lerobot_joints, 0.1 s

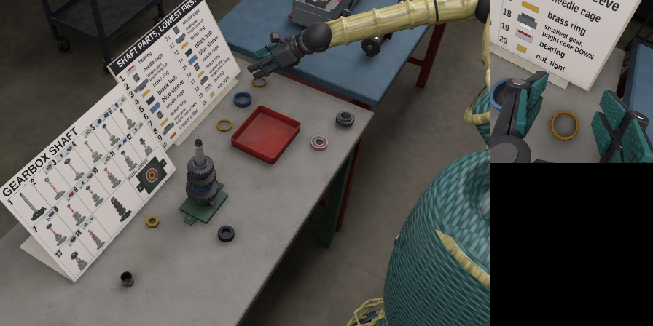R joints 114 60 55 106 66 29 42, 875 -317 87, 71 28 -64, 36 -93 -1, 66. Torso joints 502. Base. Camera 48 746 1223, 41 -49 -77, -77 -64 0
{"j1.pos": 114.3, "j2.pos": 60.1, "j3.pos": 54.6, "j4.pos": 106.1, "j5.pos": 65.5, "j6.pos": 29.0, "j7.pos": 42.3, "grip.pos": 59, "t1.pos": 501.9, "forward.pos": 0.0, "left.pos": 0.0, "turn_left.pos": 0.0}

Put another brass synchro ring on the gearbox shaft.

{"j1.pos": 114.3, "j2.pos": 60.2, "j3.pos": 54.3, "j4.pos": 105.4, "j5.pos": 66.1, "j6.pos": 28.5, "j7.pos": 41.4, "grip.pos": 59, "t1.pos": 501.9, "forward.pos": 0.0, "left.pos": 0.1, "turn_left.pos": 0.0}
